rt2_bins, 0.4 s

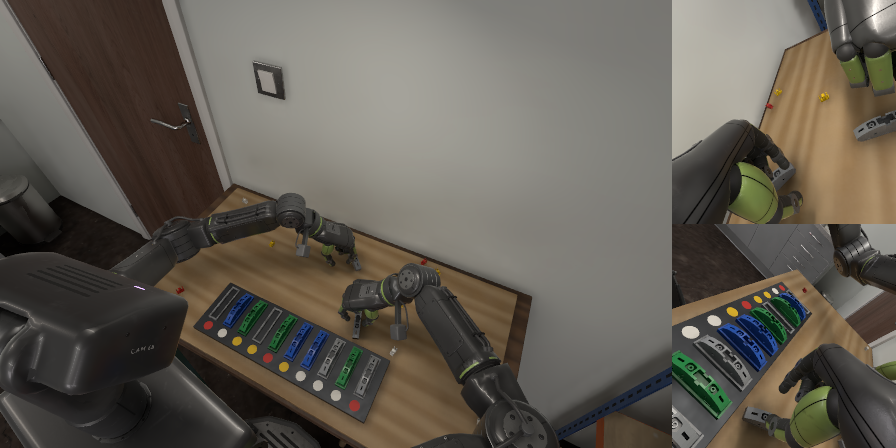R 427 -72 95, -1 5 -100, -36 93 5, 15, tips 15 26 125, 15 68 125, 6 44 74, -10 40 66, -21 39 60. L 541 57 98, 2 -4 -100, -68 73 -4, 15, tips 15 -25 124, 16 -68 125, 6 -43 74, -10 -40 66, -22 -39 59. Base. Camera 78 -280 883, 53 40 -74, 59 -80 -1

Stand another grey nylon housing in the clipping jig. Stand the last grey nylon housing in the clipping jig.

0 147 137 121 127 128 145 215 128 128 128 128 128 128 128 128 128 128 128 128 128 128 128 178 136 121 127 127 166 215 128 128 128 128 128 128 128 128 128 128 128 128 128 128 128 128 128 128
